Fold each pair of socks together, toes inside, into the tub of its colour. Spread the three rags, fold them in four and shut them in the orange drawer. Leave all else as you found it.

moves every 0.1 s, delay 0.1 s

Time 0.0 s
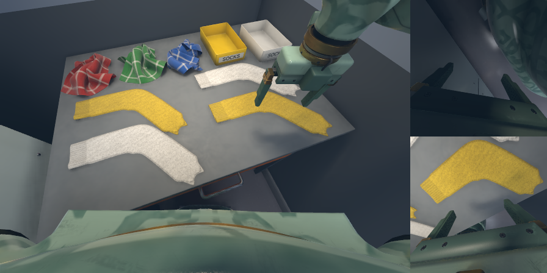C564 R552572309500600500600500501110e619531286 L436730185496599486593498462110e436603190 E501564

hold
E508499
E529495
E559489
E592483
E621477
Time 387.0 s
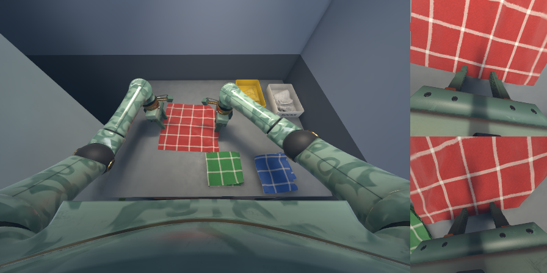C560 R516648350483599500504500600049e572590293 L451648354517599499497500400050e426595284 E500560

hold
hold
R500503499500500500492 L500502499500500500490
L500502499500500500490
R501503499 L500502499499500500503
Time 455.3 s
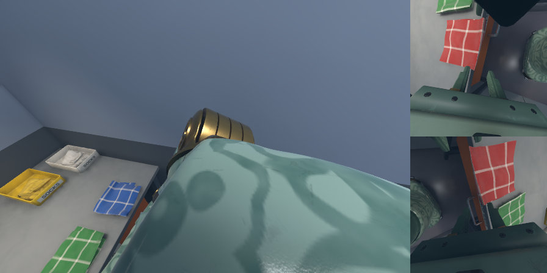C542 R421653234453588502413453517040e474614299 L415652205461585536586547482040e497618147 E414542

E585518
E615524
E639529
E654532
E662534
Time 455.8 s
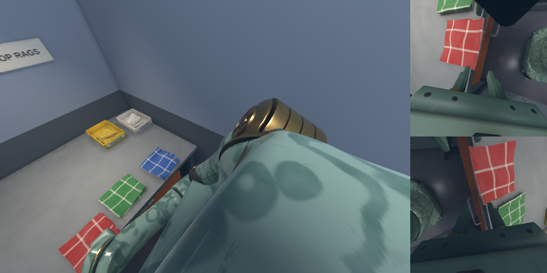C547 R430651270458588523429453553040e506612307 L412651247481585549570547447040e461616160 E440547

E660534
E649531
E628527
E600521
E566514
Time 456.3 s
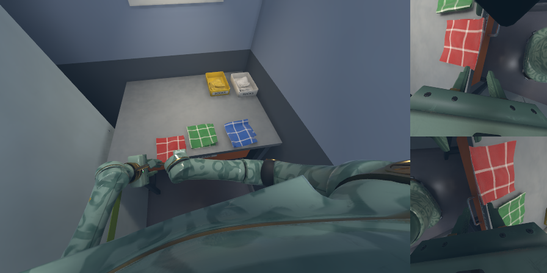C557 R482648314488588546490453588040e561609283 L453648312523585548509547412040e422613216 E487557

hold
hold
hold
hold
hold
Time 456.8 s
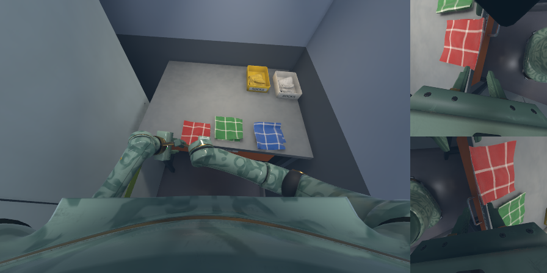C560 R501647318499588547511453588040e570608270 L472647322533585541489547413040e420613236 E500560

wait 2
B497501500
B487503498
B474505495
B461508493
R500498497 B450511491
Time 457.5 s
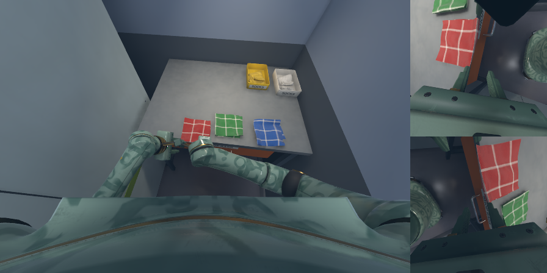C560 R501648318499588547511453588040e571608271 L472647322533585541489547412040e421612237 E500560

B442513490
B440513490
B440513490
B445512490
B453511491
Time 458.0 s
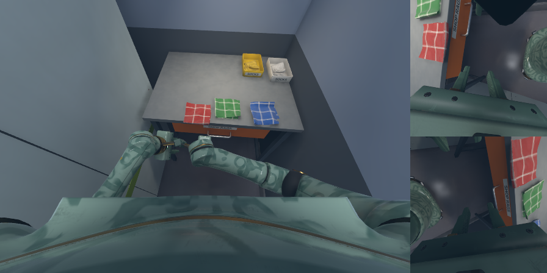C560 R501647318499588548511453587040e571608274 L472647322533585541489547413040e421613239 E500560

B464508493
B476505496
hold
hold
hold
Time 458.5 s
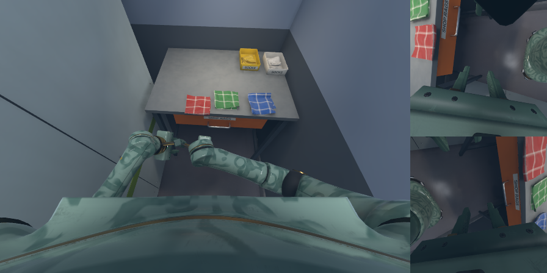C560 R501647319499588548511453587040e570608271 L472647322533585542489547413040e420613236 E500560

hold
hold
hold
hold
hold
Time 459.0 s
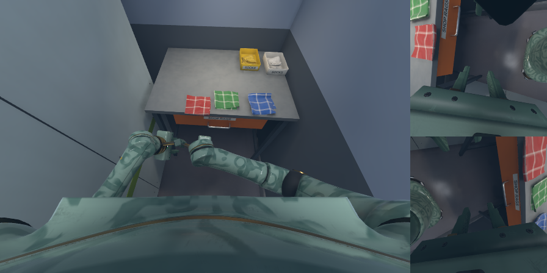C560 R501647318499588548511453588040e570608270 L472647322533585541489547413040e420613236 E500560

hold
hold
R500501500e499503497 L500499500
R500504500e496509490
R500508499e493516485 L500499500e500508502
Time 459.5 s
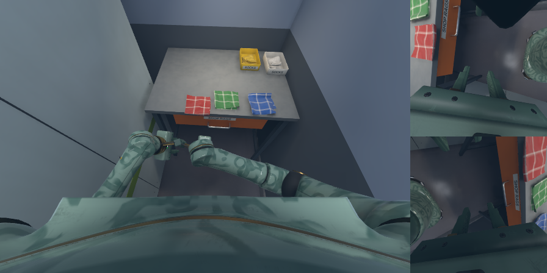C560 R501647318499588548511453588040e570608269 L472646322533585541489547413040e420612236 E500560

R500512499e492521483 Le499512503
R500515499e491524483 L500499500e499516505
R500518500e491526483 Le499518506
R500519500500500500500e490527484 Le500520507
R501519499e491526485 Le500520508
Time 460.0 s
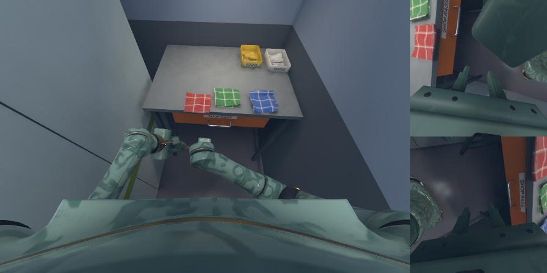C560 R501648316499588547511453588040e566611259 L472639320533585541489547413040e420611235 E500560

R500518499e490524485 Le500519508
R500517500e490522486 Le500518508
R500514500e490519486 Le500516508
R500511500e490515486 L500500500e501512506
R500508499e489510486 L500501500e501508504
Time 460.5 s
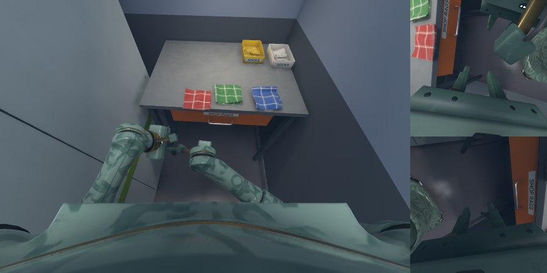C560 R501647313498588547511453588040e561614248 L472629316533585541489547413040e420612236 E500560

Re490505487 Le500504502
hold
hold
hold
R510504515504500499500 L501498512501499500500
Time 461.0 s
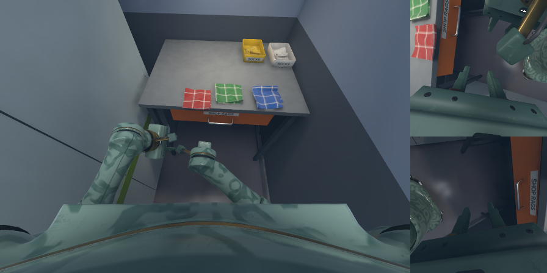C560 R501647312498588547511453588040e558615242 L472628316533585541488547413040e420612237 E500560

R519508530507500498500 L501497524503498501500
R524511537508499498500 L501496531503498501500
R524511537508499498503 L501496531503498501503
R523510536509500498500 L501496529503497501500e511499520
R523509536509500498500 L501496529504497501500e512499519
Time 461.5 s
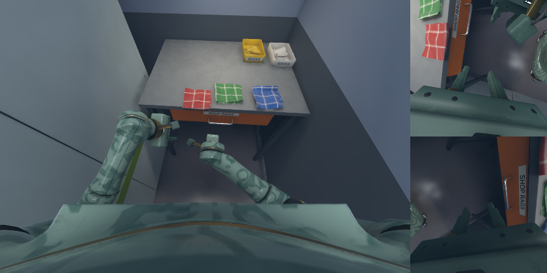C560 R511652328501581558509442581043e567614251 L472626329531583546491551414043e423612246 E500560

R524509536509499498500 L501495530504498501500
R523510535508499498500 L501495530503498501500
R523510535508499498500 L500495529503497501500
R523510535509500498500 L500496529504497501500
R523510535509500497500 L501495530504498501500
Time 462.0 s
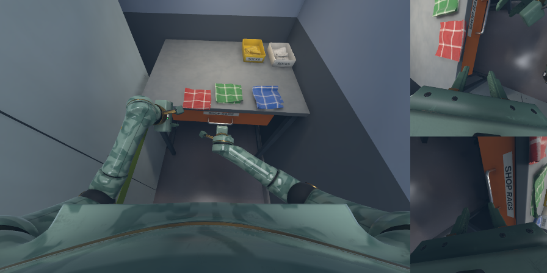C560 R523657348504571570506430571043e576610261 L472624345527581552494555417043e427610257 E500560

R520509532508499498500 L501495527503498501500
R513505520505499499500 L500497517502498501500
R506501507
L500499499501500500500
R499499499
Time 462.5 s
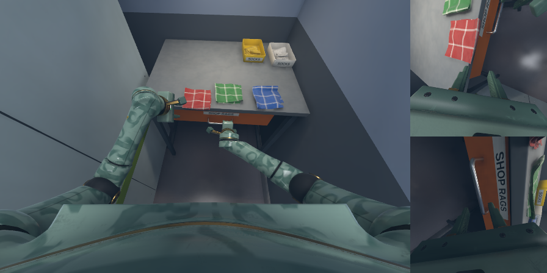C560 R530660359505564576504423564043e578607267 L473623355524579556495558419043e429608265 E500560

hold
L500500500
hold
hold
R499500499
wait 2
